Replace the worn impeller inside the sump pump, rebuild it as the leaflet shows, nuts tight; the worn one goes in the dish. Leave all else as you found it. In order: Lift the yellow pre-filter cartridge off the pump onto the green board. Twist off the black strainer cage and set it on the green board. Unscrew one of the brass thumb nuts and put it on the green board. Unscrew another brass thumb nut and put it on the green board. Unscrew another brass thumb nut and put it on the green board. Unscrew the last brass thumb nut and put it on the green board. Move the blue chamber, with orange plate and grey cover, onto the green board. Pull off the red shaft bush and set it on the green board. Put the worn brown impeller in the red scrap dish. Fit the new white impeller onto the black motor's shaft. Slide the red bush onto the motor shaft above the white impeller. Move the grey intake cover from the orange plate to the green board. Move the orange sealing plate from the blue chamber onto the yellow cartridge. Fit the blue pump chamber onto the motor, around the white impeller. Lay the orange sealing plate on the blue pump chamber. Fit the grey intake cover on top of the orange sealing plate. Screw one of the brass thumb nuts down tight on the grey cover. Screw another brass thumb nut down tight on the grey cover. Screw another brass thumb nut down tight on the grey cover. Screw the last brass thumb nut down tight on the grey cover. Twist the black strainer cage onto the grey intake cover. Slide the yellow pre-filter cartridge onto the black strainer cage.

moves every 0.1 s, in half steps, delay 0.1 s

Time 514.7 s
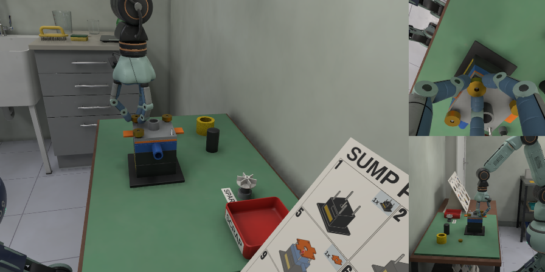C526 R463568417500600500593500537019t500482646i516507646m485509646e406448387

R502500499500386500500
R502500499500388500500
R502498499500386500500
R502500499502386499500
R502500499502386499500
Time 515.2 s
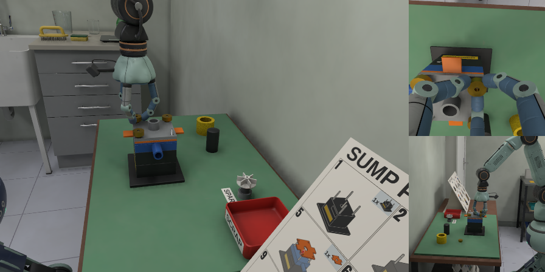C526 R463568417499600500502500600019t500483646i516508646m485510646e406448387

R502498499500386500500
R501500502500386500500
R501500502502388499500
R500500500502388499500i486495493m513491493
R500500500501386497500
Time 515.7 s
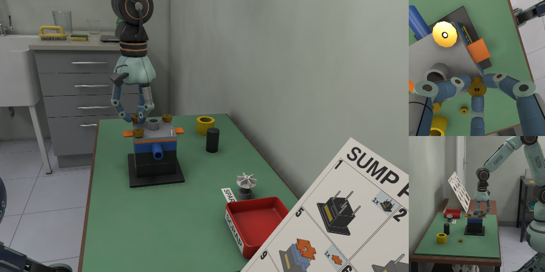C526 R464568417499600500419499558019t500483646i516507646m485510646e406448387

R500498500499412498500
R500494500500458500500
R500494500500488500500
hold
hold
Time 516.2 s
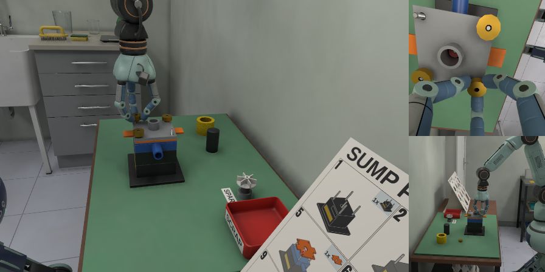C526 R464567417500600500401500511019t500483646i515508646m484510646e406448387

hold
R500490500
R500480500
R500470500
R499464503500504500500
R497470514500518500500i487496494
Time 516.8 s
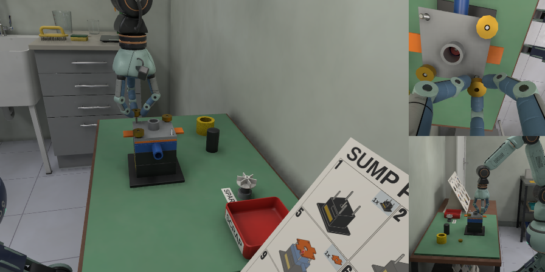C526 R464563417500600500401500511019t500483646i515508646m484510646e402447386

R493482526501538502500
R493504540501564502500
R491524549498586501500
R488538551498598501500
R488542548500600500500
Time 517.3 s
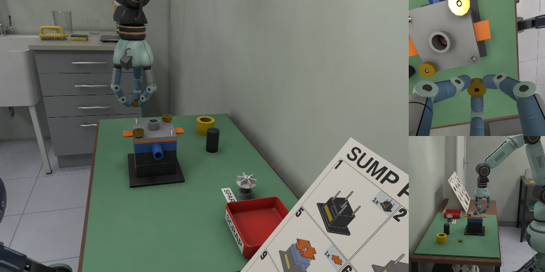C526 R462563427500600499421500562019t500483646i515508646m484510646e405448390

R491546544500600500500
R491548541500600500500
R490550540500602500500i488495494m515492492
R490550540500602500500
R492548539502600499500
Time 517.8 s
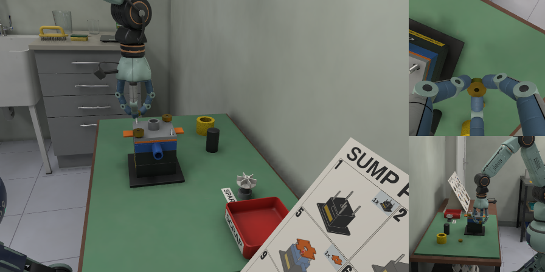C526 R459575437500600499495501600019t500483646i515508646m484510646e411452397

R492550539502602499500
R492550536500600500500
R493552533500596500500
R492554529500576500500
R494554520502550499500
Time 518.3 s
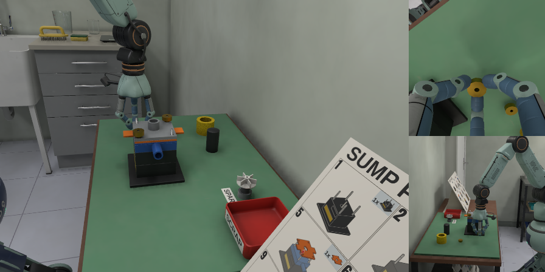C526 R456590448500600499582501558019t500483646i515508646m484510646e420462409

R498544511502526499500
R498530504
R500514500
hold
hold
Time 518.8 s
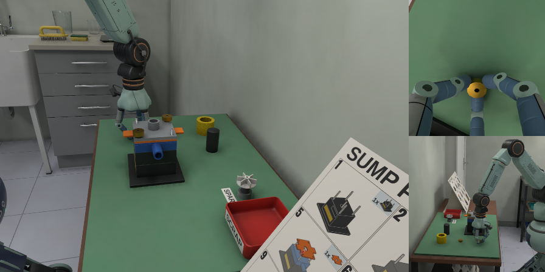C526 R456598450500600500590500543019t500483646i515508646m485510646e423465413

R500502500t500507497i491497496m511494495
Rt500502499i497499499m504498499
R500500500t500499500i501500500m499500500
Rt500497500i503502500m497501500
R500502500t500495500i504503500m496502500
Rt500493500i505504500m495503500
Rt500495500m496502500
Rm496502500
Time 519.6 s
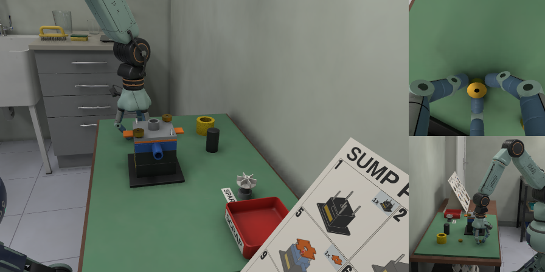C526 R456598451500600500590500543031t500476646i520511646m480512646e423465413

Rm498500500
hold
hold
R500476500
R502452499500504500500t500499500i501501500m500501500
R505442492500518500500
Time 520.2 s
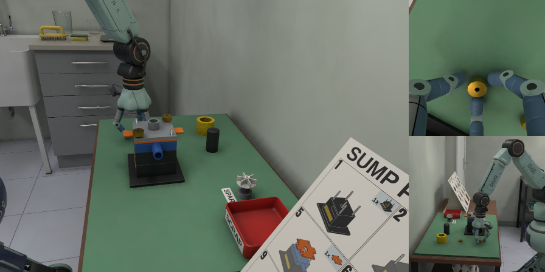C526 R456595451500600500590500543035t500475646i522512646m477513646e420462410

R512444485500536500500
R522448479498564501500
R526452474498588501500
R526454471500596500500
R527454468500600500500
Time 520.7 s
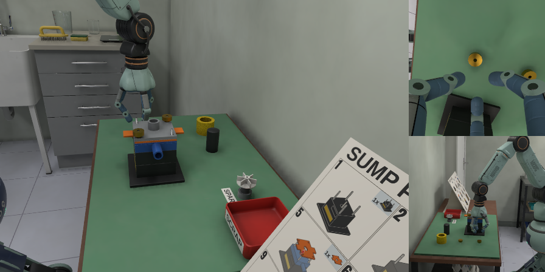C526 R461580445500600500599500488037t500474646i523513646m478514646e416456402

R529458467500600500500
R530460466498600501500
R532458465498600501500
R532460465498598501500
R534462464500600500500
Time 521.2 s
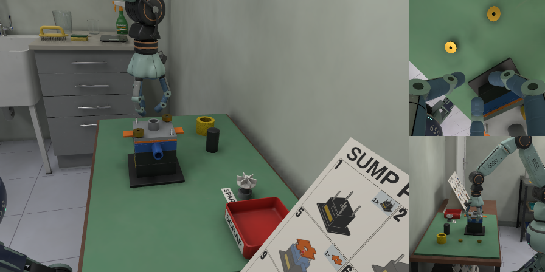C526 R469568436499600500549500413037t500474646i523513646m477514646e413453395

R535468463500600500500
R536476460497598499500
R538486456497596499500
R536496460500574500500
R530502466500550500500
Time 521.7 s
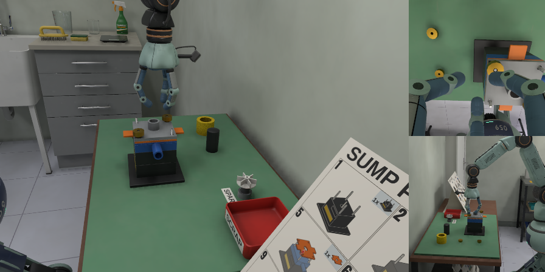C526 R478562426500600500468500405037t500474646i523513646m477514646e414453392

R517502482498526501500
hold
R500500500499500498500
hold
hold
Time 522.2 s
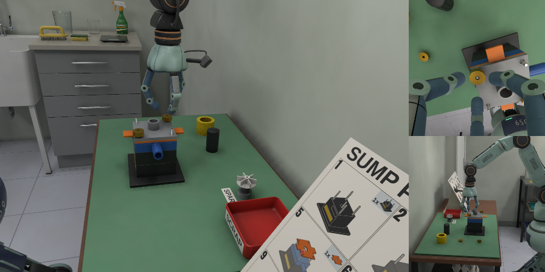C526 R482562422499600500447499415037t500474646i523513646m477514646e416453391

R500522500m500499500
R499540498t500503499i496497498m504497498
R502534499t500504500i497498500m503498500
R502520499t500503501i497498501m503498501
Rt500503501i498499501m502499501
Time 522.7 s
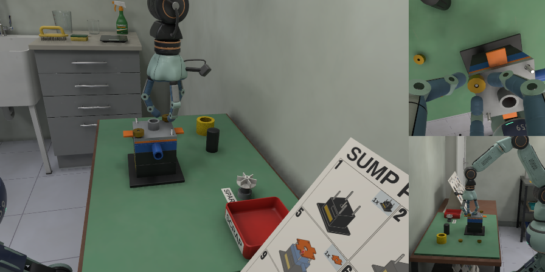C526 R482568422500600500447499415031t500477646i520512646m480512646e419455393

Rt500504500i497498500m504498500
R500500500t500505500i496498500m505497500
Rt500505500i496498500
Rt500499500i496498500m499500500
Ri496498500m499500499
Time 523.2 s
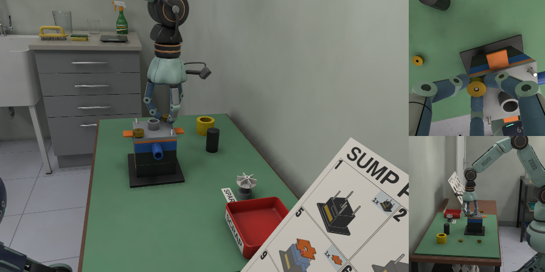C526 R482569422500600500447500415023t500481647i516509647m483510647e419455393

R499500498500494500500t500504499i497498499m505497498
R500500500500454500500t500509497i493496496m510494496
R498500501500410500500t500511496i491495494m512493495
R500500500500390500500m512494495
R500500500500388500500t500510496i490494495m512494495
